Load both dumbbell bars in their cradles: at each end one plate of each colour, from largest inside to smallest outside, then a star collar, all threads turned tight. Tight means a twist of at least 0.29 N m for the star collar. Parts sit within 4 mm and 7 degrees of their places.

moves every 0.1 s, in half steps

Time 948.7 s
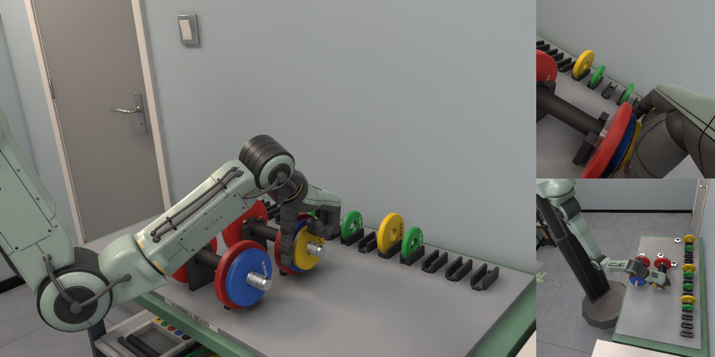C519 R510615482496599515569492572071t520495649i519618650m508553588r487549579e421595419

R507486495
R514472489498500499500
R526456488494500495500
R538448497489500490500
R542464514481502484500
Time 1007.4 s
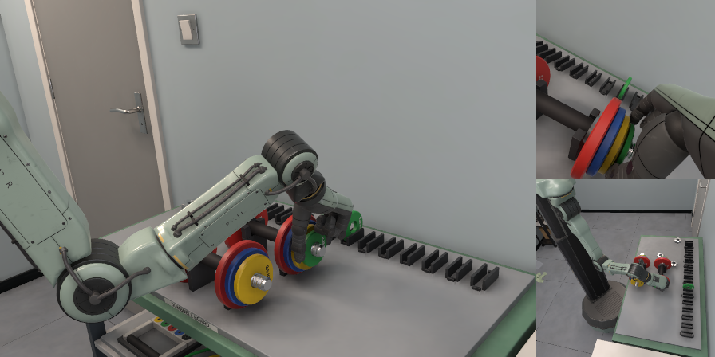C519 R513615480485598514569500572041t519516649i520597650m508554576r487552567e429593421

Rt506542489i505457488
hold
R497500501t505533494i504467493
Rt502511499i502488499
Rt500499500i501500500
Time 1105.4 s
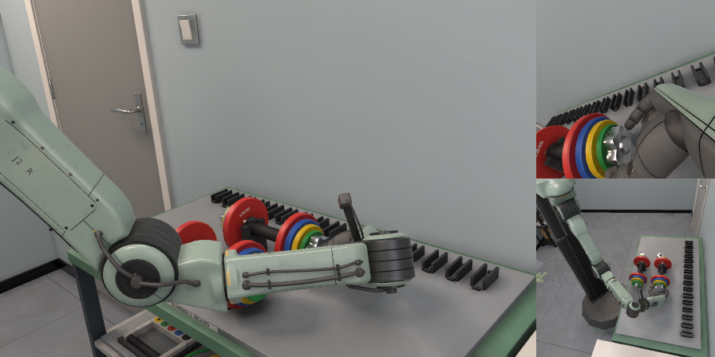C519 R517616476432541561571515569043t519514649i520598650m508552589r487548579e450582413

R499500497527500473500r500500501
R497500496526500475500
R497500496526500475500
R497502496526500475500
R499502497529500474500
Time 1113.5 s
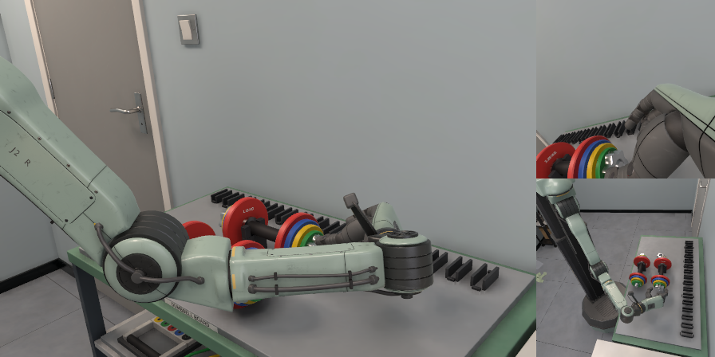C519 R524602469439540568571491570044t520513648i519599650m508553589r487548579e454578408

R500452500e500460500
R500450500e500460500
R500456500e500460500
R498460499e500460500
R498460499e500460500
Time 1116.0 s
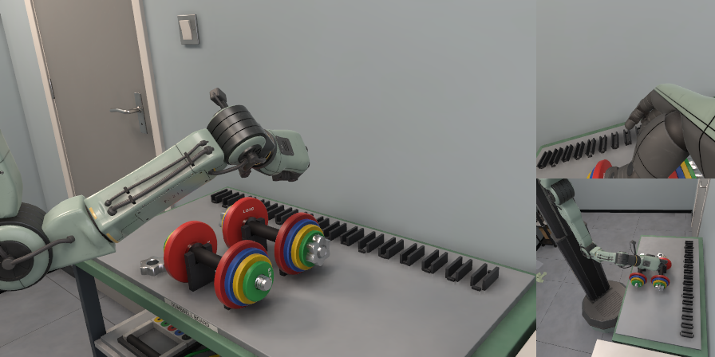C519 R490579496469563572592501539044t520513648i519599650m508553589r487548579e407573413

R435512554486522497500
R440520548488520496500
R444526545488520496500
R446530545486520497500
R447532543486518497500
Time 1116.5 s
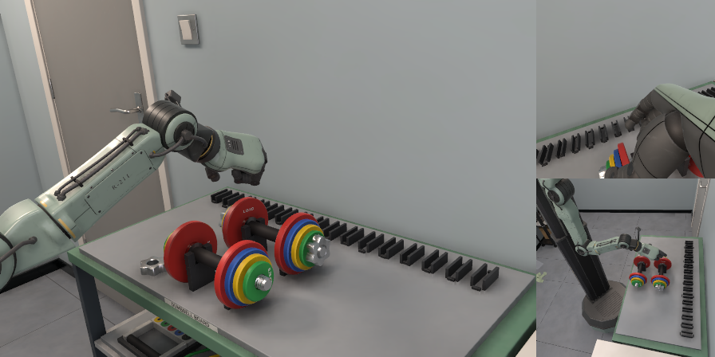C519 R475585509485573567598502520044t520513648i519599650m508553589r487548579e394574408

R450536542487518498500
R450540542487518498500
R449540544487518498500
R447538543486520497500
R446540545486520497500
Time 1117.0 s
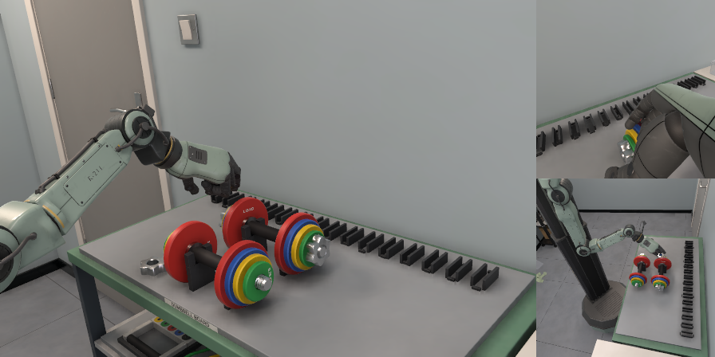C519 R461597521499581559600501501044t520513648i519599650m508553589r487548579e394574407

R444542548486520497500
R445548546486520497500
R452560541488518496500
R467566530492514498500
R484556514496506500500
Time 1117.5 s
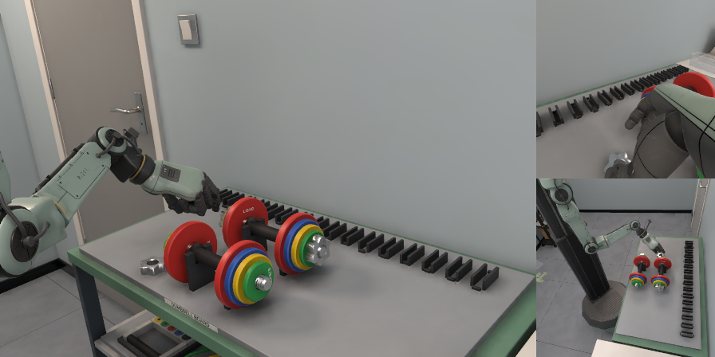C519 R449612531511586549599497485044t520513648i519599650m508553589r487548579e397573419

R496540503
R499520497
hold
R500500500499500502500
hold
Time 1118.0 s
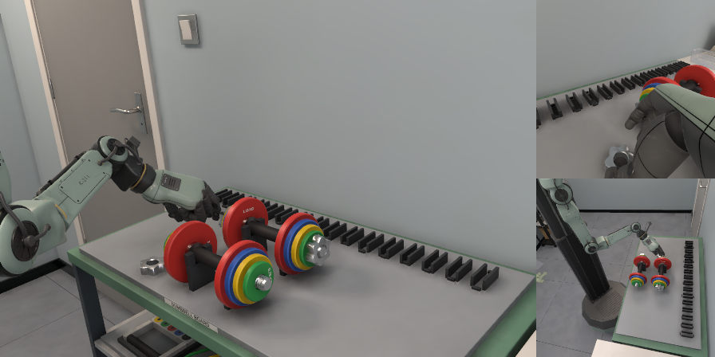C519 R449616531510587549599497485044t520513648i519599650m508553589r487548579e397573419

hold
R501514498500498500500
R501532498500496500500
R501542498
R503542499500498500500
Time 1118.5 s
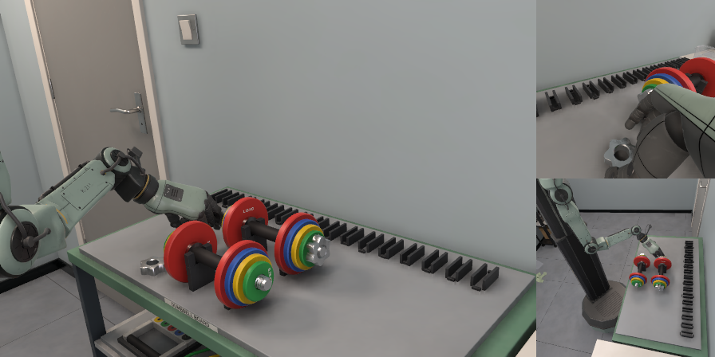C519 R449623531509587549599498487044t520513648i519599650m508553589r487548579e397573419

R503538499
R501530498
hold
R500504500
R500500500
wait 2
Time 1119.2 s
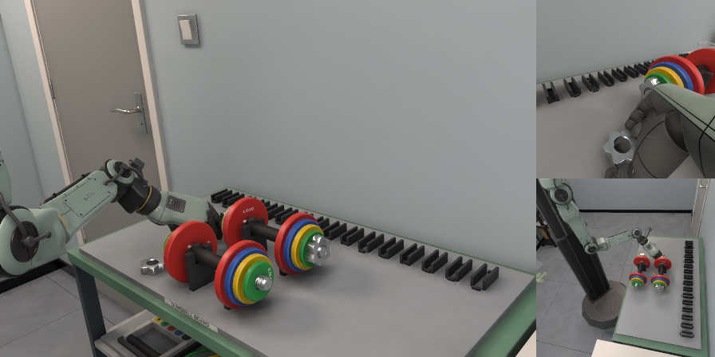C519 R449629531508587549599498487044t520513648i519599650m508553589r487548579e397573419

Rt500504500i500497500
Rt500507500i500493500
Rt500510500i500491500
Rt500511500i500489500
Rt500510500i501489500
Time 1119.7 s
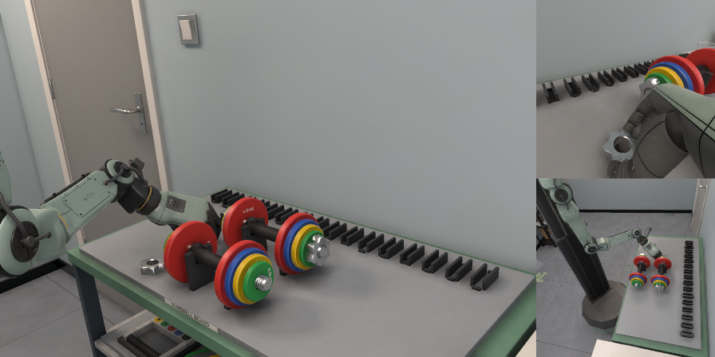C519 R449629531508587549599498487031t520522648i520590650m508553589r487548579e397573419

Rt500497500
R500500500t501509499i502489498m500500499r500500499
Rt502526494i503474493m500500496r500500497
Rt504542488i506463487r500500496
Rt504541487m500500496
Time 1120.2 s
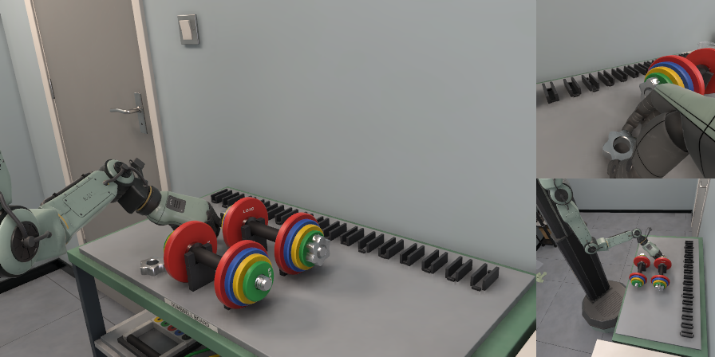C519 R449629531508587549599498487028t520523648i521586650m508553586r487548577e397573419

Rt504543486i506461485m500500496r500500497
Ri502460485m500500496r500500497
Ri496460484m500500496r500500497
Rt512540487i483463484m500500496r500501497
Rt516539487i485461483r500501497
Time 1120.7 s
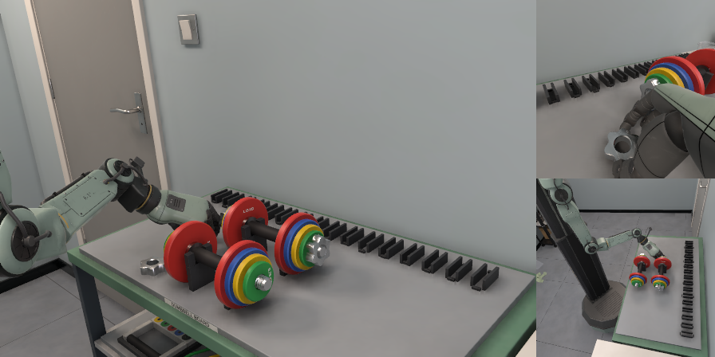C519 R449628531508587549599498487026t516524648i522587650m508553579r487549571e397573419

Rt516540487i500459484m500500497r500501497
Ri506461486m500501497r500501497
R499494502
R500482500t505542486i498459484r500502499
R499470497498498499500i507462487
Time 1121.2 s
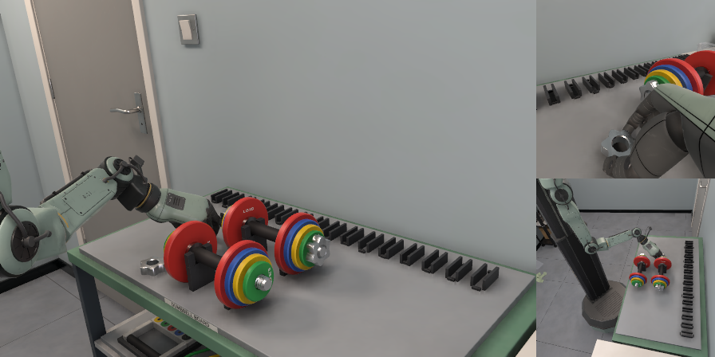C519 R449627531508587549599498487027t527523649i519586650m508554576r487550568e397573419

R496462494489492499500
R495462493479486501500t500542486i505461486r499501499
R493476492473480500500
R491488491470478501500
R491492491470478501500
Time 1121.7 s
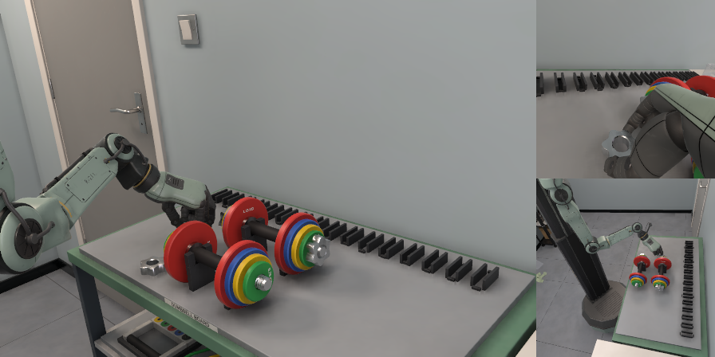C519 R447620528502596529600497504027t525524649i519586650m508554576r486552567e398573421

R491492491470478501500
R489494490469478500500
R489494490469478500500t500542486
R489496490470478501500
R489496490470478501500
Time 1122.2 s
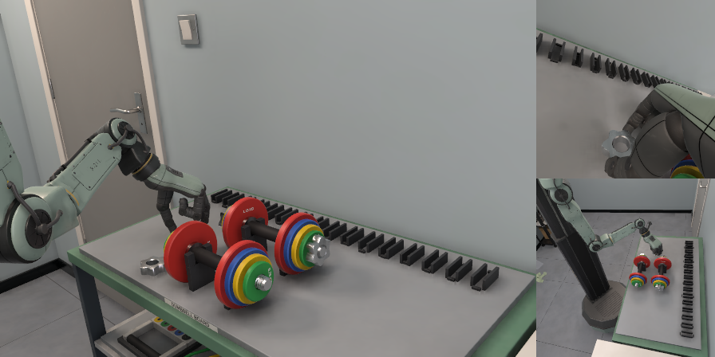C519 R444619524499600503597500524027t524524649i520586650m508554576r486552567e399572427

R489494490470478501500
R489496490469478500500
R488496492469478500500
R488496492470480503500t500542486
R489496490470480503500
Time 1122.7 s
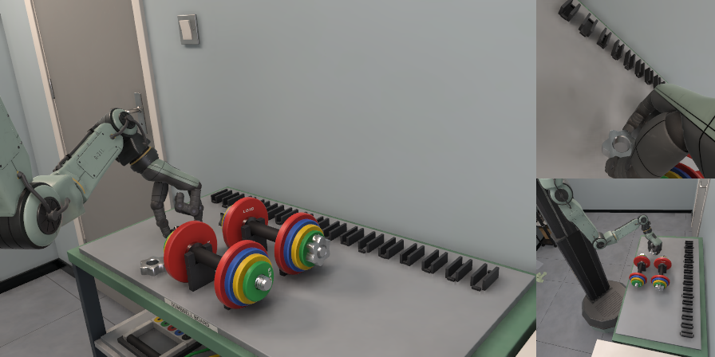C519 R441618520501596471589512544027t523524649i520586650m508554576r486552567e400571434

R488496489469478500500
R488496489469478500500
R488496489470478501500
R488498489470478501500
R487498491470478501500
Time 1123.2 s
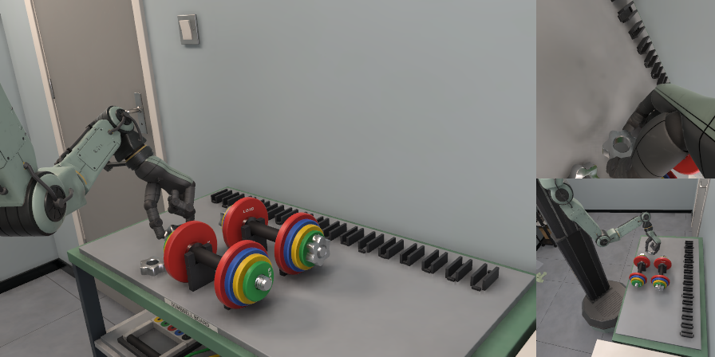C519 R438618515511583446578527556027t522524649i520587650m508554576r486552567e400569441

R488498489470478501500
R488498489470478501500
R486500488469480500500t501541486i507460485
R486500488469480500500
R486500488470478501500
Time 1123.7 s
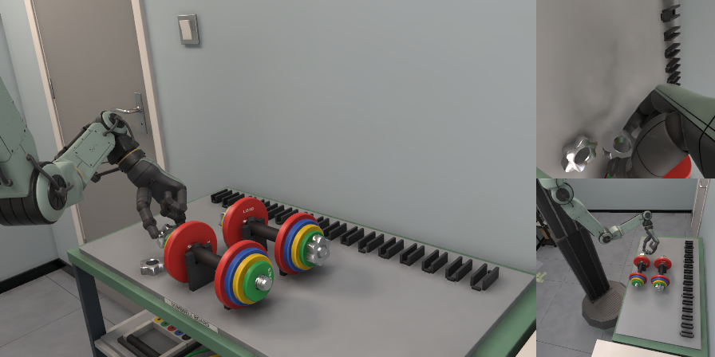C519 R435617511524564427566544561027t521524649i519587650m508554576r486552567e398566447

R487500487470478501500
R487498487470478501500
R488498485470480501500
R494500481472480502500
R503500477478484500500
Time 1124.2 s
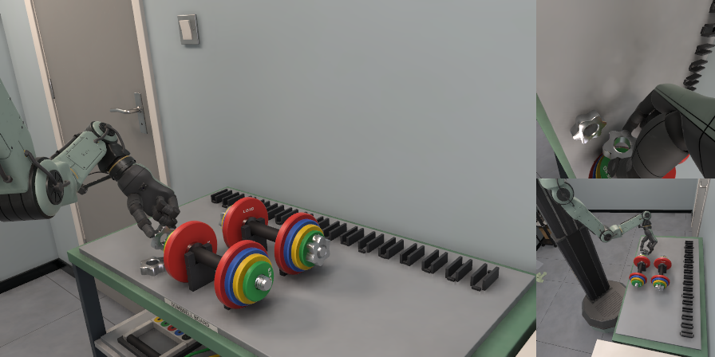C519 R433616507540543419553561558027t520524648i520587650m508554576r486552567e396565450

R514500471487492500500
R519500476
R513498487
hold
hold
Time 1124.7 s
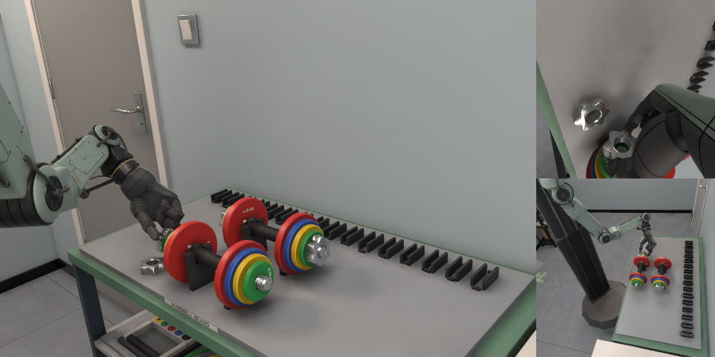C519 R436616502541540418552563557027t520524648i520587650m508554576r486552567e397567447

hold
hold
R505500494
R512500490
R512500490502498496500
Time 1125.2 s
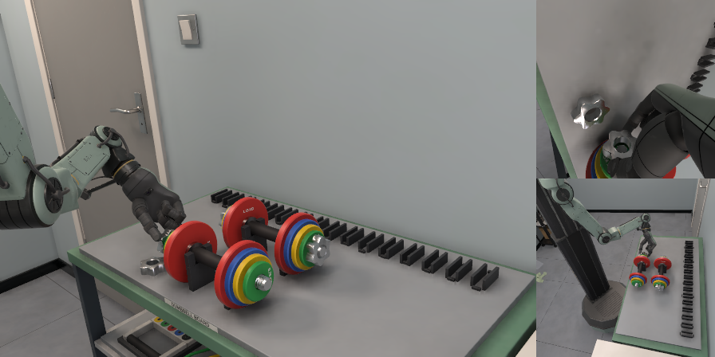C519 R437616501541540418552563557027t520524648i520587650m508554576r486552567e397567446

R506498492506498492500
R503498495513500487500
R503498495518500482500
R501496494522500478500
R501498494526500475500
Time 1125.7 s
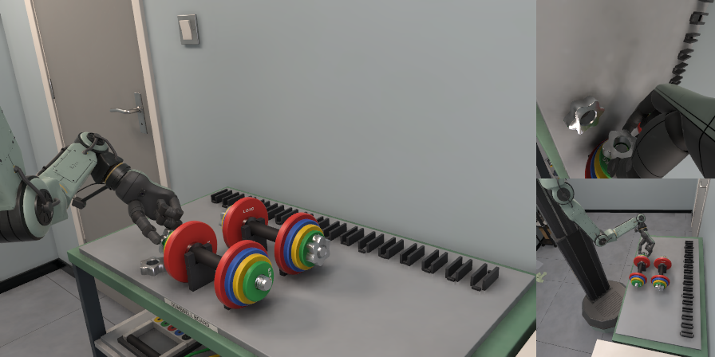C519 R438616501548546425561544566027t520524648i521587650m508554576r486552567e395570439

R501498494527500473500
R501498494527498473500
R501498494527498473500
R501500494527500473500
R501500494527500473500
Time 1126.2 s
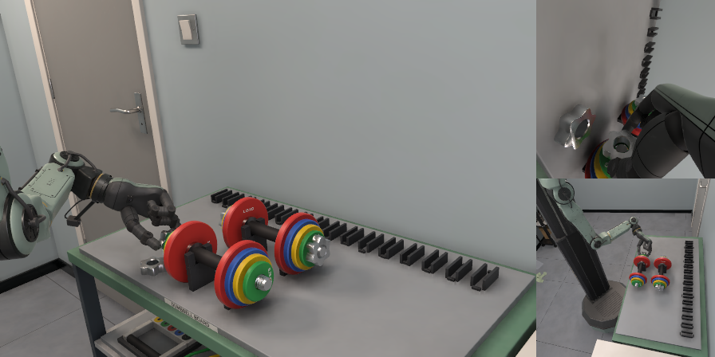C519 R437615501560550438567510573027t520524648i521587650m508554576r486552567e393572428

R501500494524500474500
R501500494521500477500
R500500496518500482500
R496500503
R491500509
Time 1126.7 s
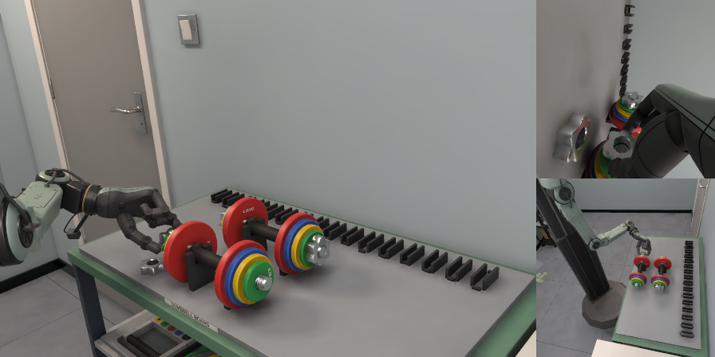C519 R437616501567549445568489573027t520524648i520587650m508554576r486552567e393573424

R491500509501498498500
hold
hold
Rt502522496i503478495
Rt501500500i500499500
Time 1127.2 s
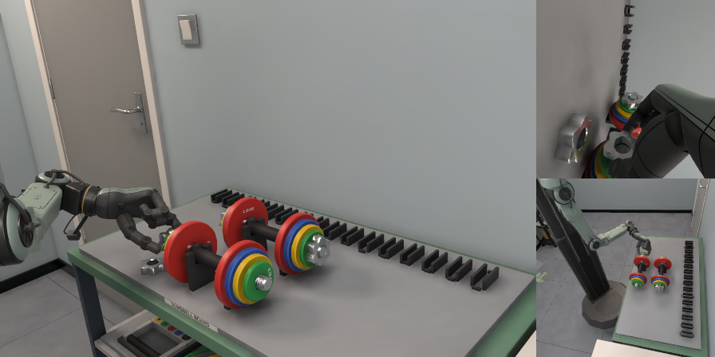C519 R437616501568549445567489573028t519523649i520587650m508554576r486552567e393573425

Rt500499500i500501500
hold
Rt500500499
Ri500501500
Rt500496500i500505500m500500501r500500501
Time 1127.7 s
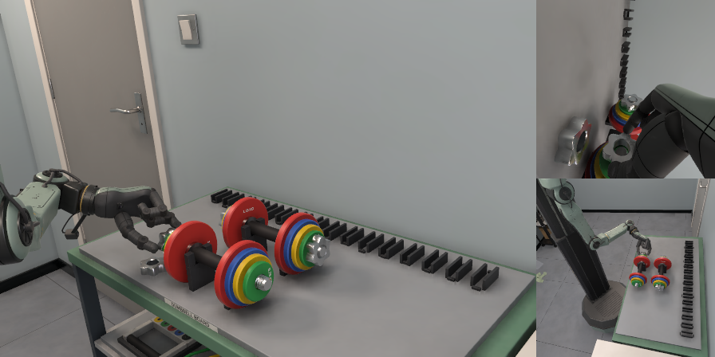C519 R436616502568549446567488574032t519521648i520589650m508554576r486552567e392573425

Rt501492500i500509499m500499506r500498505
Ri500508500m500498509r501497508
Rt501497500i500504500m500498509r501497508
Ri500500501m500500507r500499506
Rt500501501i500499500r500499505
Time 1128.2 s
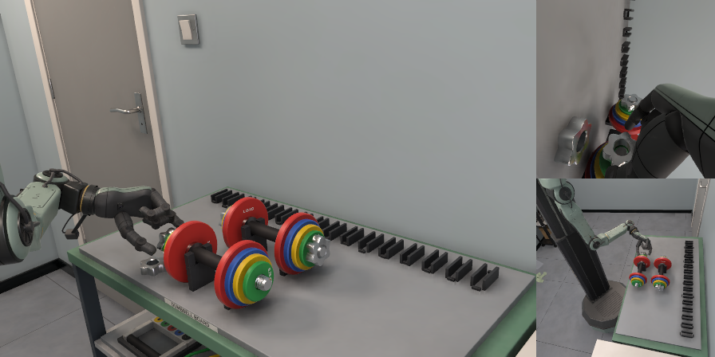C519 R436616502568549446567488573041t520514648i520598650m508552587r487549576e392573425

R498492495496502503500m500501503
R496478487491502509500t500501500r500500502
R493468479487504513500t500501500
R494464477486504515500
R485468472483502516500
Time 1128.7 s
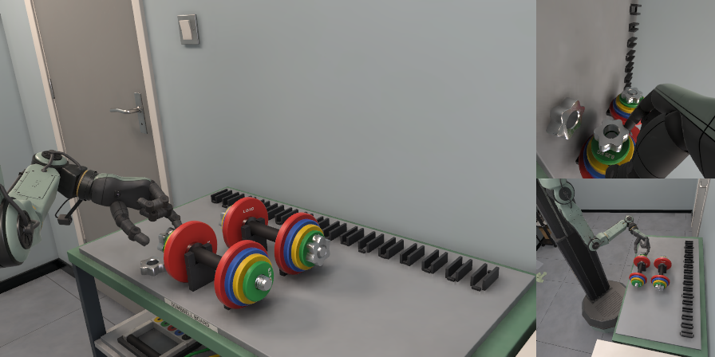C519 R434608497562550439569503572041t520516649i519599650m508553589r486548580e393573424

R470474462478502521500i500497500
R461490458479502519500i500497500
R461518458487502512500
R472548466493502505500i502495500
R489566486
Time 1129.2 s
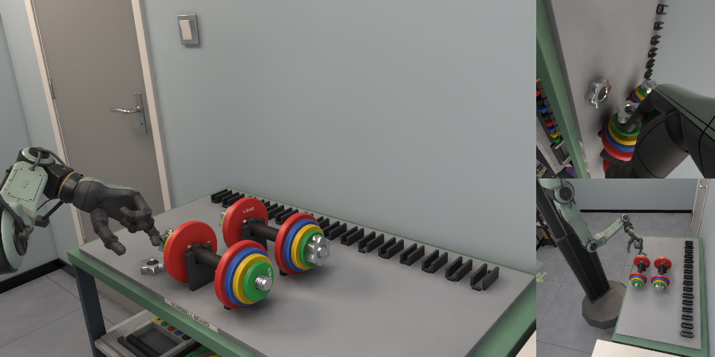C519 R425612487556549433568519571038t520515649i519593650m508553589r486548580e393573419

R511564510i502500500
R530554529499500502500i501504501
R545530540i500507501
R549502545i499510501
R543474539i498510500
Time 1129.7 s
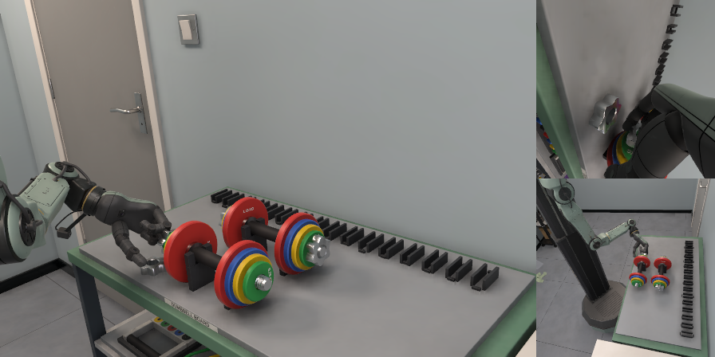C519 R434621495555548432568521570040t520516649i522597651m508553589r486549580e393573426

R530452529i497507499
R514444512i497502499
R498444495
R481452479i498496500
R466464465i499494500
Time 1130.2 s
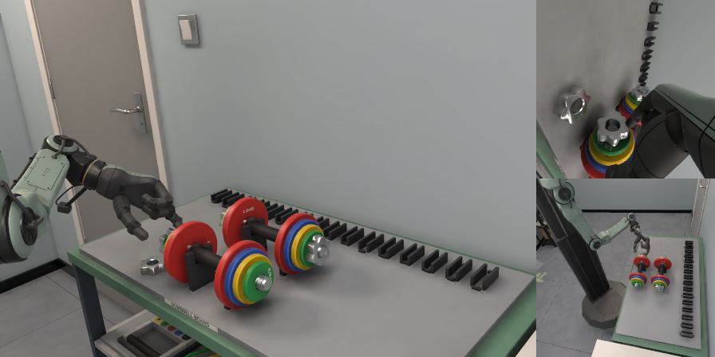C519 R434607495555549433568520571044t520515649i518604650m508553589r486549580e393572426

R460486455i500492500
R459516452i501492500
R467544463i502492500
R483564480i502495500
R504566502
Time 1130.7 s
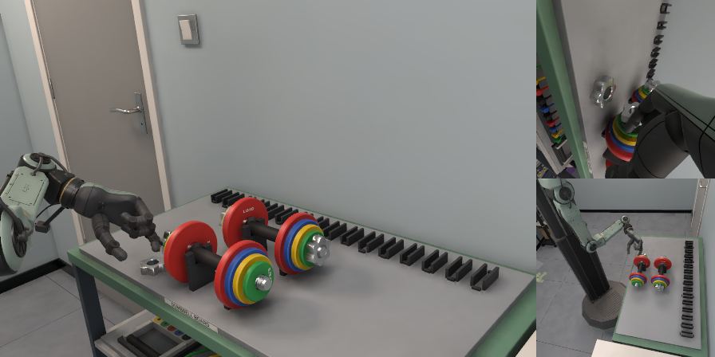C519 R426615486556549433568519571037t520515649i520591649m508553589r486549580e393573418

R525558522i501502501
R539538538i500506501
R547510544i499510501
R545482540i498511500
R537458534i497510500
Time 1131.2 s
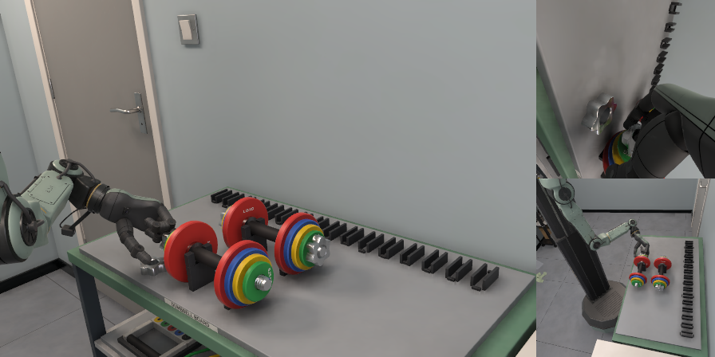C519 R436619495555548432568521570041t520516649i521600650m508553589r486549580e393573426

R520444519i497503499
R502440501i497499500
R486446484
R471458468i499494500
R463480459i500492500
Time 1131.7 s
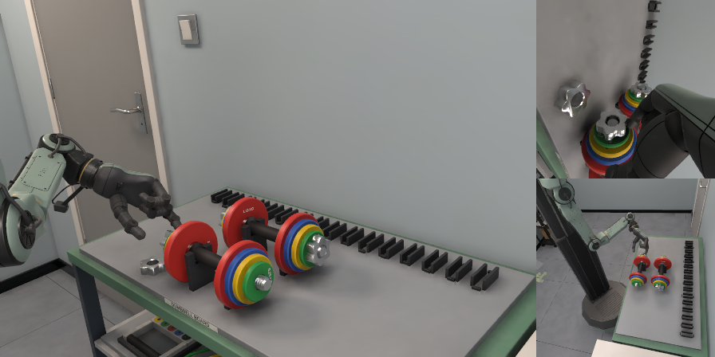C519 R433606492556549433568520571043t520515649i517603650m508553589r486549580e394573424

R458508454i501491500
R463534459i501492500
R476560472i501494500
R498568495i501497500
R519562516i501500500
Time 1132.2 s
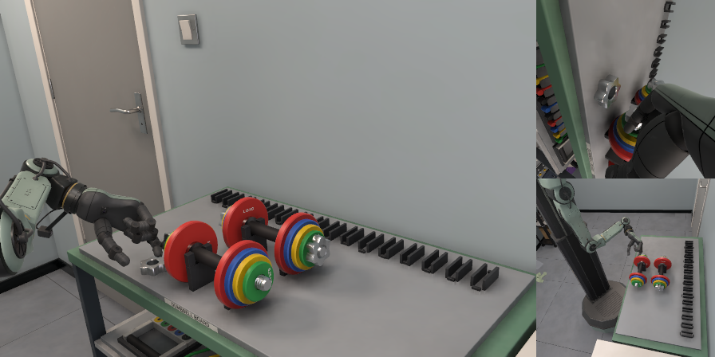C519 R427617486556548433568519571036t520516649i519589650m508553589r486549580e394574417

R535544533i501503500
R545518543i500507500
R547488544i499510500
R540464536i497512500
R526446524i497507500
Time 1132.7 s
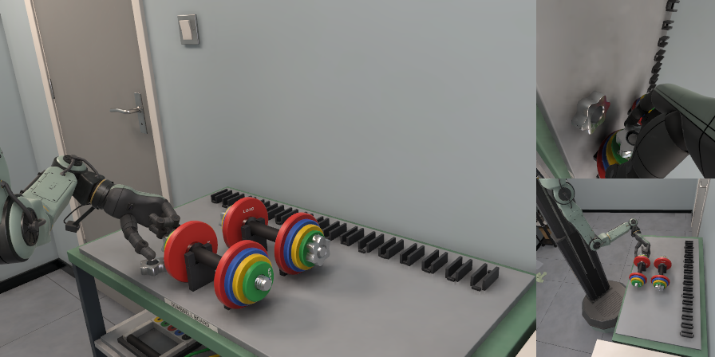C519 R437618495555548432568521570041t520516649i521600650m508553589r486549580e394572426

R506440505i497501500
R497452496i498497500
R497478496i498494500
R500496500i500493500
Ri501493500
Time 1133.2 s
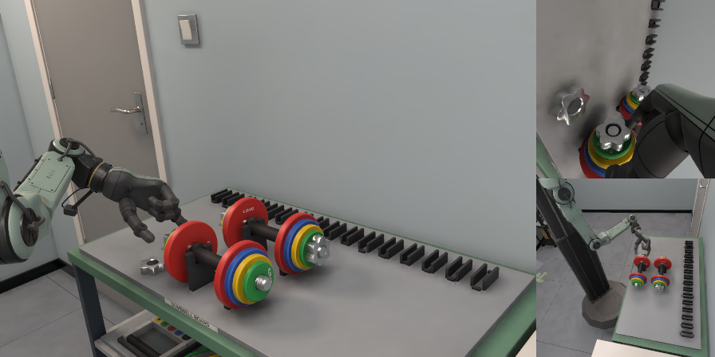C519 R438609496556549433568520571043t520515649i518602650m508553589r486549580e394572426

Ri501493500
R490490488i501493500
R475474474i501493500
R463480459i502492500
R455502451i502492500
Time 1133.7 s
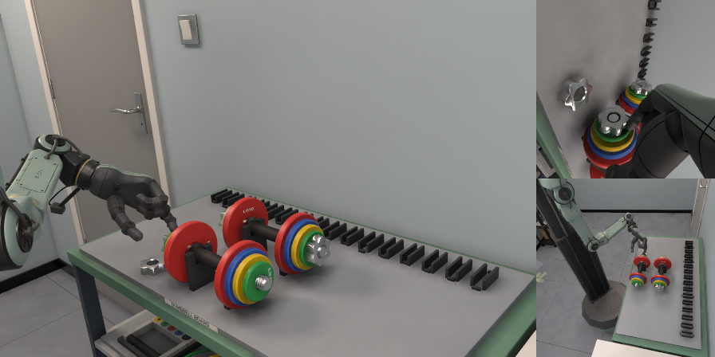C519 R432605490556549433568519571041t520515649i518598650m508553589r486549580e394573422

R460530455i502493500
R475556470
R496566491
R517562515i501502500
R533546532i501505501
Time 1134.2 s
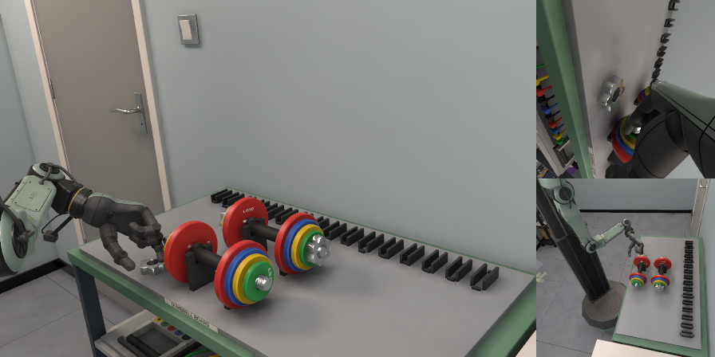C519 R430620486556548432568520570035t520516649i521587649m508553589r486549580e394573418

R545520543i500509501
R547490544i498511501
R539462538i497511500
R524444523i497506499
R505440503i497501499
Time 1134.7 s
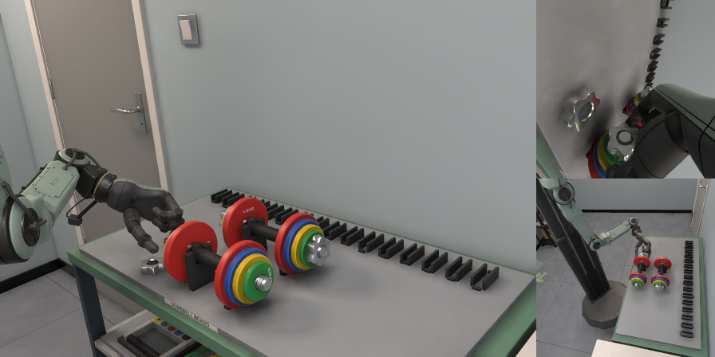C519 R439613495555549432568521570043t520516649i520603650m508553589r486549580e394572426

R501448498496500503500i498497499
R511468510487500512500i499495500
R518490518479500519500i500494500
R517506520478500521500i501497501
R511516514478500521500
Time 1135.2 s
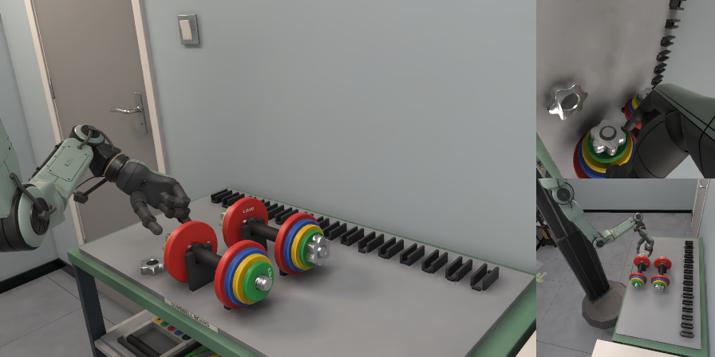C519 R442609498548545425564540566041t520515649i519597650m508553589r486549580e395571433

R507518508478500521500i501499500
R506518505478500521500
R504518504479500523500
R500520500482498522500
R495524493483496521500
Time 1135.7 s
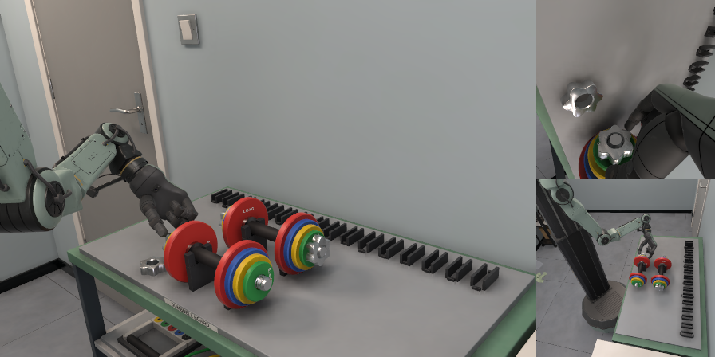C519 R442614499541538417552565556040t520515649i519597650m508553589r486549580e398568444

R492520489487498516500
hold
R498500499501500503500
hold
hold
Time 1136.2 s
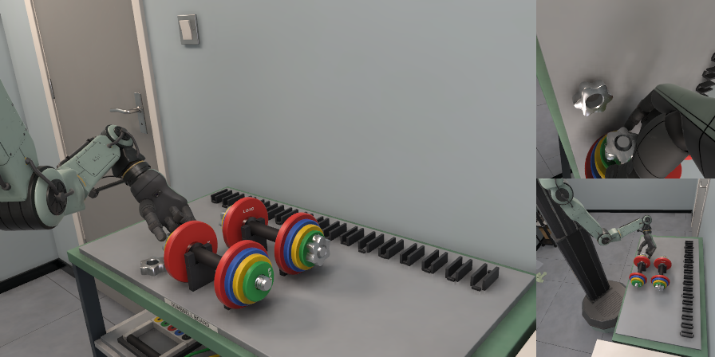C519 R441616497539537416548570553040t520515649i519597650m508553589r486549580e399567445

R500500500505500494500t500499500i500502500
R498498499512500490500
R496498498517500484500i500501500
R497498496520500479500t500499500
R497498496523498476500
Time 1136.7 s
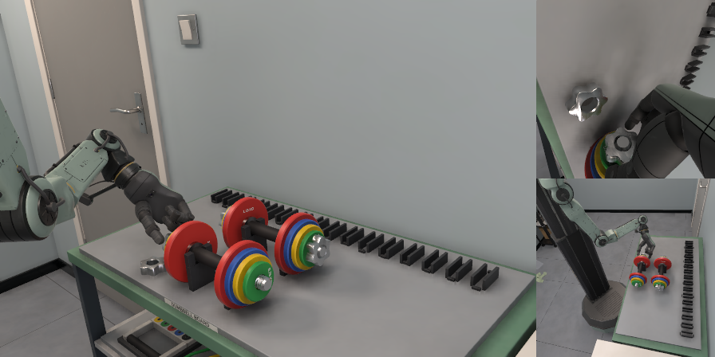C519 R441616497545543422557554562042t520515649i519598650m508553589r486549580e397569439

R497500496523498476500
R497500496523500476500
R499498497525500477500
R499498497525500477500
R497500496523500476500
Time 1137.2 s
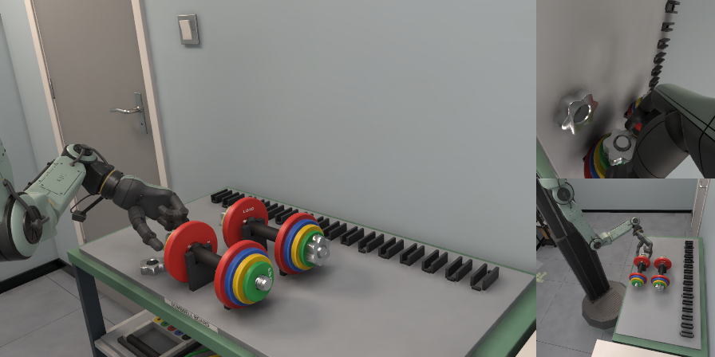C519 R441615497556549433566523572042t520514649i519598650m508553589r486549580e395572428

R497502496522500475500
R497500496520500479500
R497500496517500484500
R498500499512500490500
R500500500504500496500
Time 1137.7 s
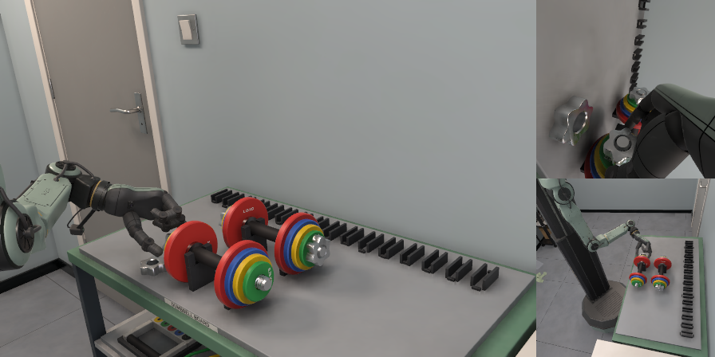C519 R441616497563550441568502574042t520514649i519598650m508553589r486549580e394573422

hold
hold
Rt500502500i500498500
Rt500505500i500495500
Ri500495500
Rt500504500i500495500
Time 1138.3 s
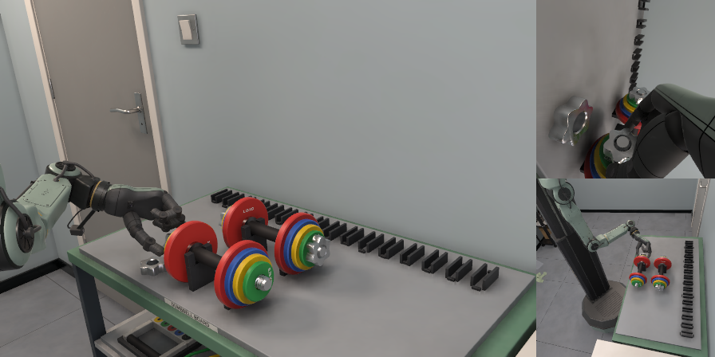C519 R441616497563550441568502574036t520518649i519594650m508553589r486549580e394573422

Rt500504500i500495500
Rt500504500i500495500
Rt500504500i500495500
Rt500504500i500501500
Rt500499500i500499500
Rt501514497i502485497m500500498r500500498
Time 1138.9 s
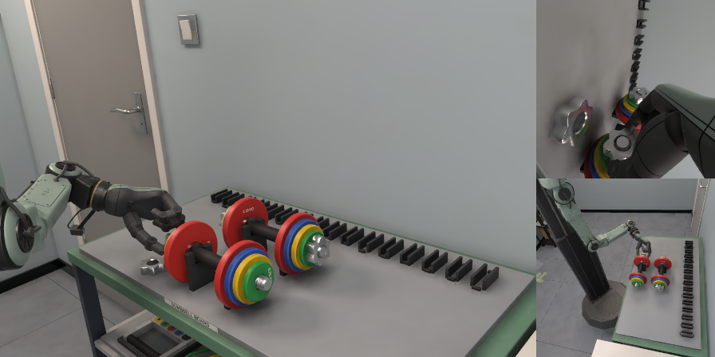C519 R441616497563550441568502574030t519522649i520591650m508553589r486549580e394573422

Rt502529492i504469492m500500496r500500496
Rt504541487i506459487
Rm500500496r500500496
Rt504541486i507460486m500500496r500500497
Rt504542486m500500496r500500497
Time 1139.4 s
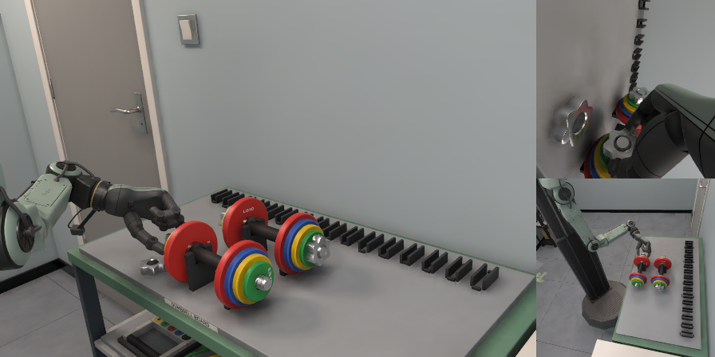C519 R441616497563550441568502573027t520524649i519588650m508553583r486549574e394573422

Rm500500496r500501497
R500500500501498498500
R502502501505498494500m500500496r500501497
R504504504509500491500
R506506505514500485500m500501497r500501497
